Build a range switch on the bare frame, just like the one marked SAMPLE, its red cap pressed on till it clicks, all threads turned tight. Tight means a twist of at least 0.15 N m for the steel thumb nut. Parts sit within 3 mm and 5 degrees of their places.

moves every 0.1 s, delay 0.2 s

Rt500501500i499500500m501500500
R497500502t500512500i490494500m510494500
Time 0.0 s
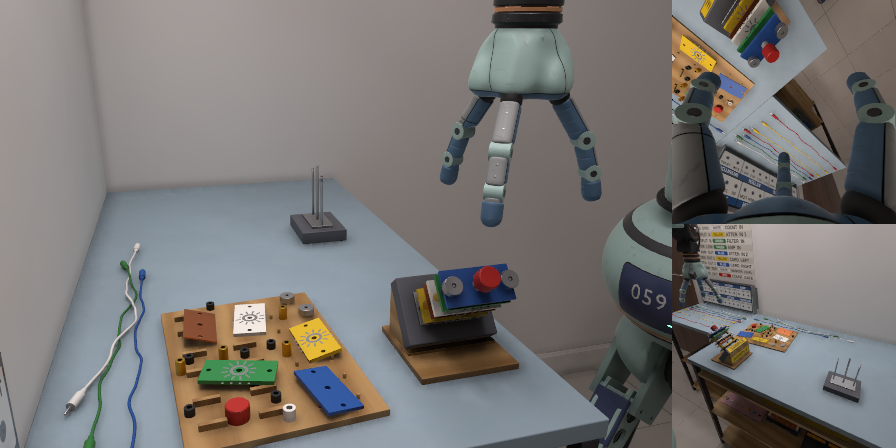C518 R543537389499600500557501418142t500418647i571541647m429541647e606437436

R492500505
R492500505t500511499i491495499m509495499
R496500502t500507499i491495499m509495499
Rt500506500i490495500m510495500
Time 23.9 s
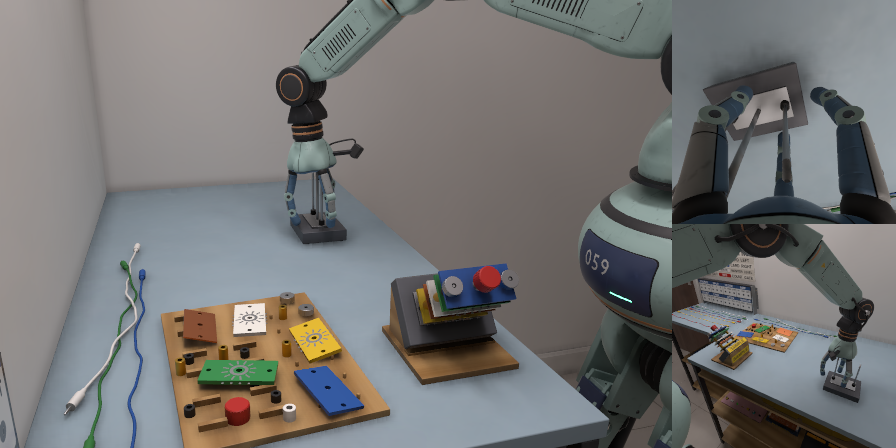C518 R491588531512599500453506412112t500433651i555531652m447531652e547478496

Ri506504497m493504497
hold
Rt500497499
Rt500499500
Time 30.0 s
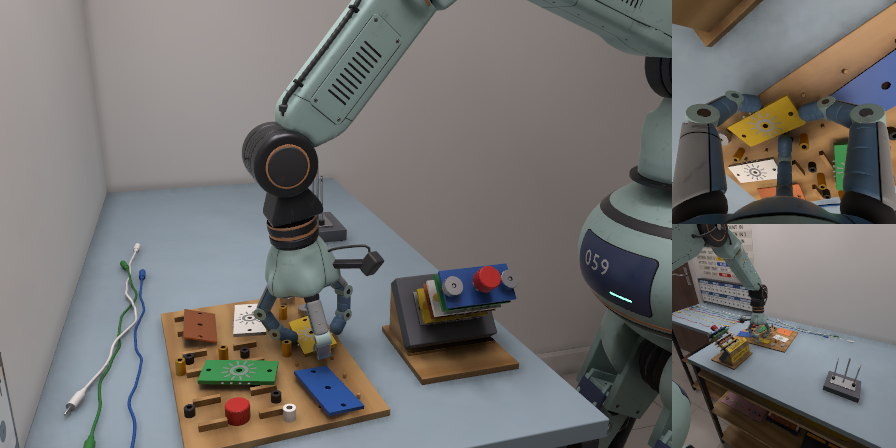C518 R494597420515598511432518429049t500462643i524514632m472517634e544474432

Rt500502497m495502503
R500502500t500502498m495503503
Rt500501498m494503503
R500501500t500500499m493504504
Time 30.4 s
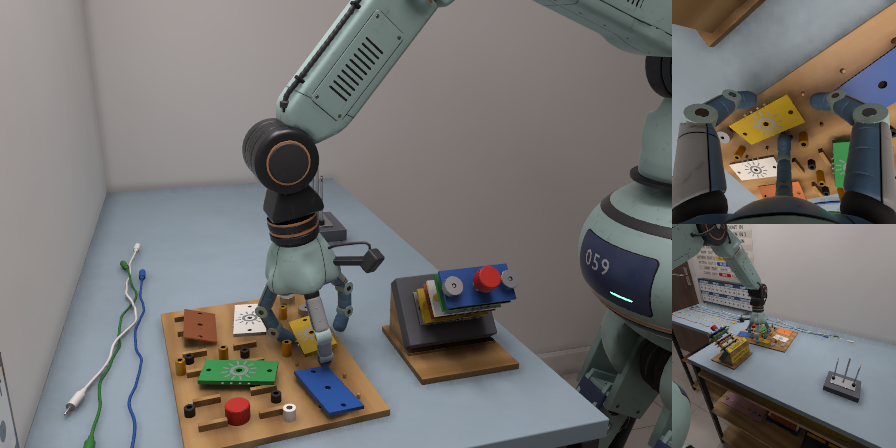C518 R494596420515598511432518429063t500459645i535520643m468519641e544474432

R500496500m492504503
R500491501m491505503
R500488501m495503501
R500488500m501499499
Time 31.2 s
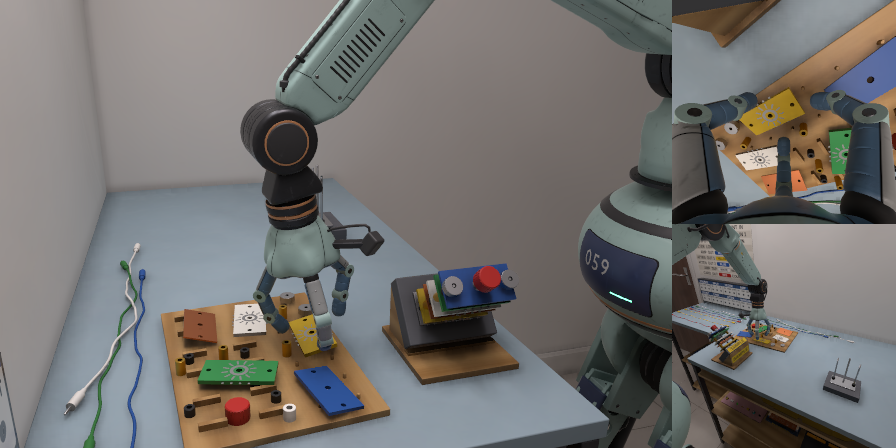C518 R494590420515598511432518429068t500459644i536520643m462522644e546470432

R500507505500498498500t500505495i496498495m505497495
R499513509499497497500t500504499i495498499m505497499
R499517507t500501499i497498496m503498496
R499516502t500502499i499500500m501500500
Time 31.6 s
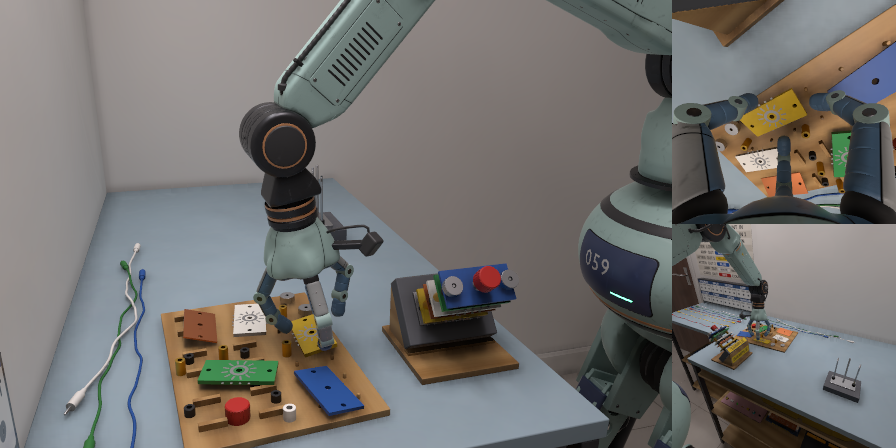C518 R494592421517598511434519428061t500461641i533519641m467519641e545471433

R500510500t500505498i494496498m506496498
Rt500511496i488493496m511494497
R502504500500500499500t500510496i487493494m512494496
Rt500505497i494496496m507497497
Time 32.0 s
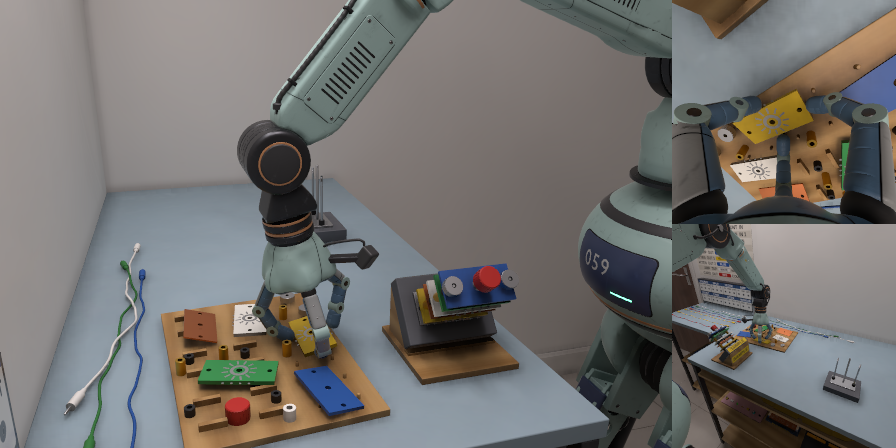C518 R493597423517598510434519427052t500465640i529517639m470516638e543475433

R502501500t500500499i501501499m502500499
R501494500t500499500i503502501m501500500
R500487499t500498501i504503502m498500501
R500484499t500500498i501501498m498499498
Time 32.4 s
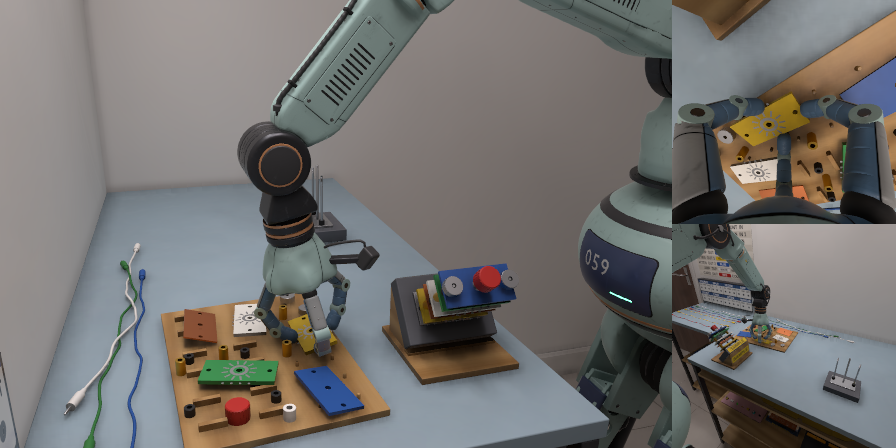C518 R494597423518598510434520427046t500467638i525515637m474516637e543476433

R500486500t500496500i505503501m495503501
R500492500t500496500i504502500
R500497500t500498500
hold
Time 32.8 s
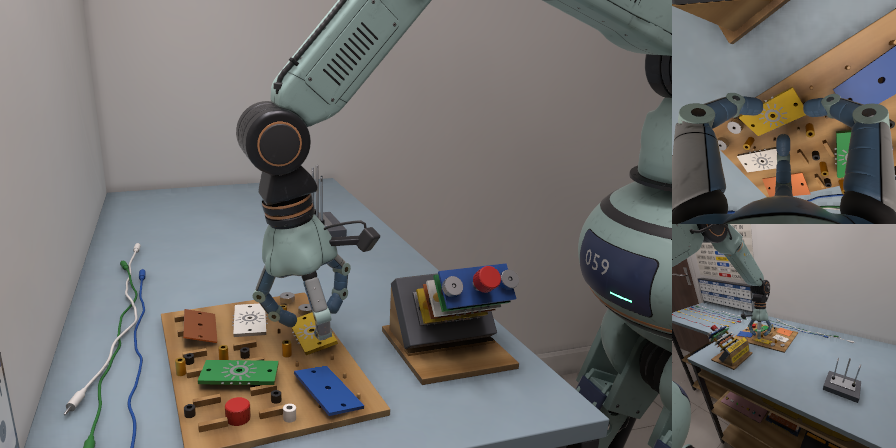C518 R494591423518598510434519427052t500465638i529517637m471516637e544472434

hold
R500507503500499499500
R500514505501498499500
R500516504
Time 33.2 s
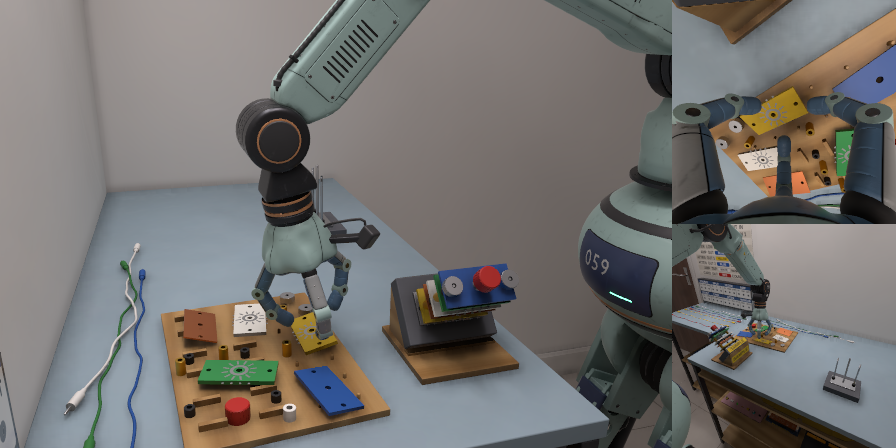C518 R494591423518598511435520427056t500464638i531518638m469518638e544472434

R500515501500499500500
R500509500
hold
Rm499501501
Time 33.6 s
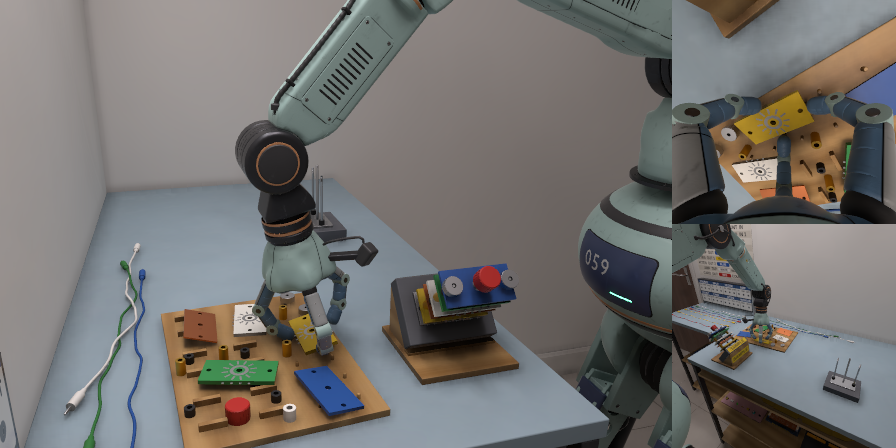C518 R493597424518598511436521426056t500464638i531518638m469517637e542476434

hold
R501503500t500502499i496497495m504498496
R501504500t500505495
R501504500i496498496
R500502500i496498498m504498498
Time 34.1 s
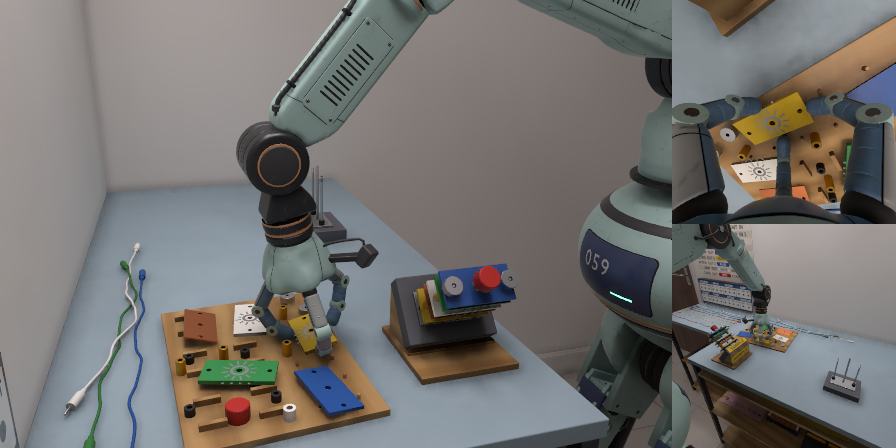C518 R493598424518598511436520426050t500466636i528516634m471516634e542476434

R500502500t500500502i497499499m503499499
Rt500503502i492496497m508496497
Rt500508500i488494495m512494495
Rt500509498m513493495
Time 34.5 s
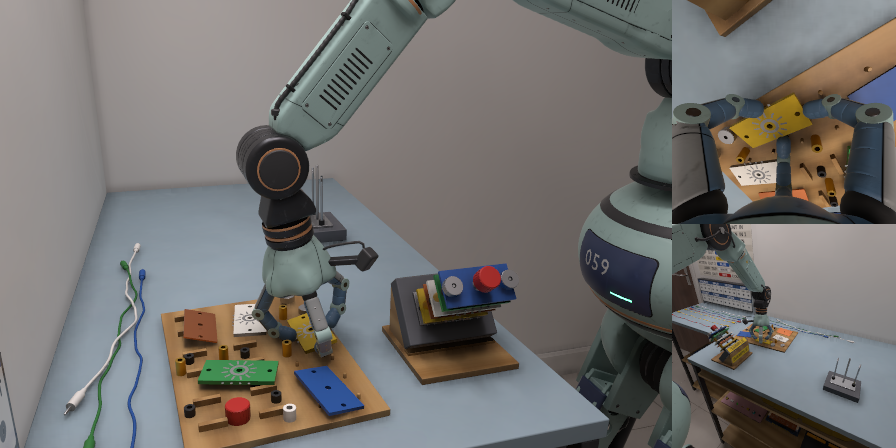C518 R493598424518598511436521426048t500467635i527515633m472515633e542477434

Rt500509497i491495496m511492495
hold
Rm509490495
hold
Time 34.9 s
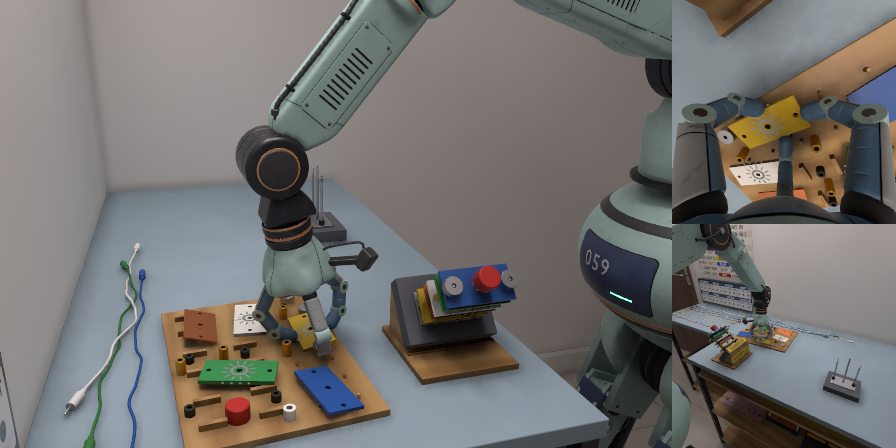C518 R493598424518598512436521426044t500468636i524514632m475517633e542477434

hold
R501500500
R501497500t500509497i493495497m508489495
R500495500
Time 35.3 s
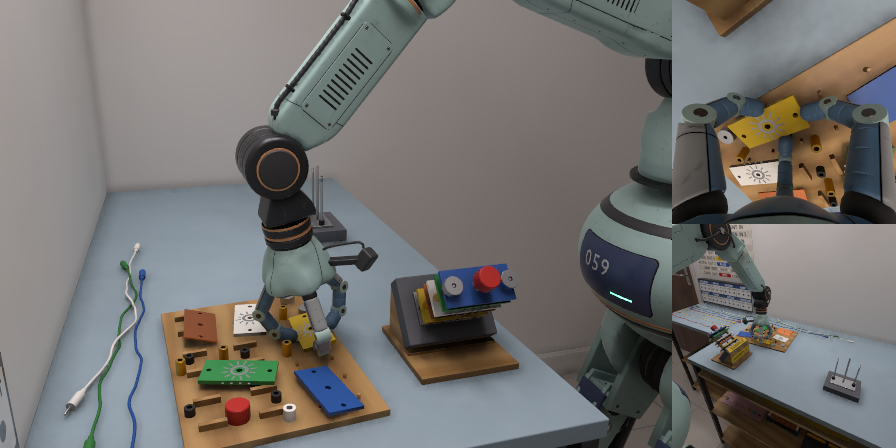C518 R493598424518598512436521426044t500467636i523514632m475516633e542477434

R499492501
R500485504
R500478510
R500479528500501501500t500510496i495495498m509490494
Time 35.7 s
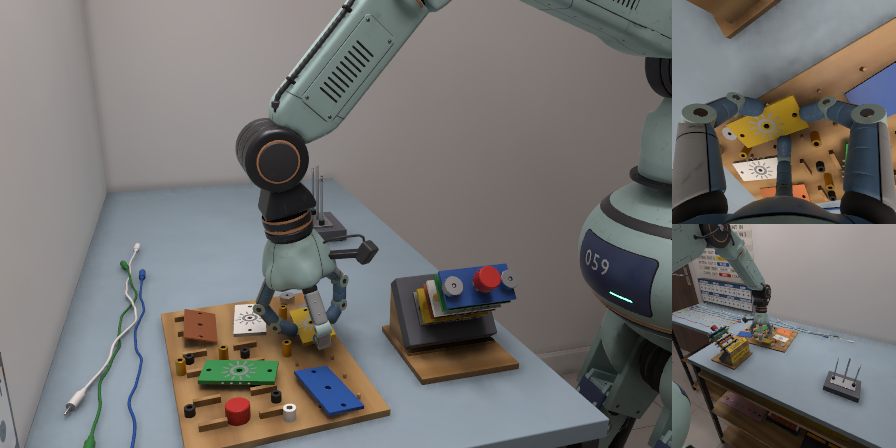C518 R493594425518598511436521426044t500467636i523514632m474515633e543474434

R500483546499501502500
R499483557499500502500
R499482561500500502500
R499482563500501502500m508489494
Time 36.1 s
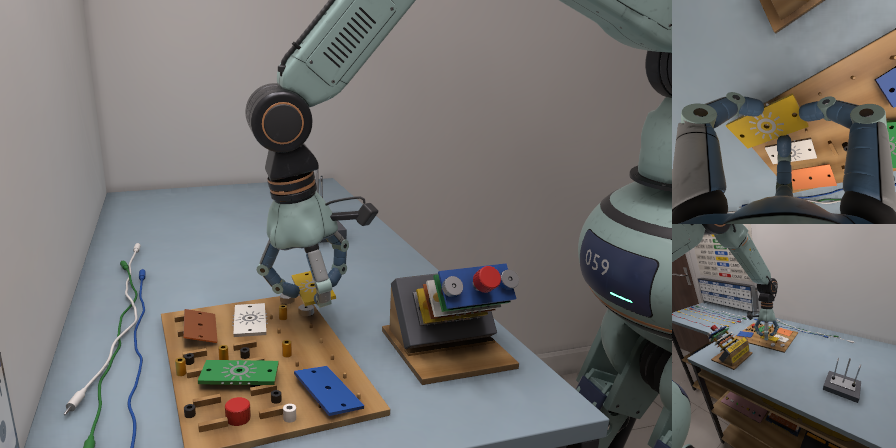C518 R493587439516598510435518426044t500467636i523513633m474515633e545467441

R500482563500501503500
R500482562500500503500
R500482562500500502500i496495497m508489494
R499482562499501502500
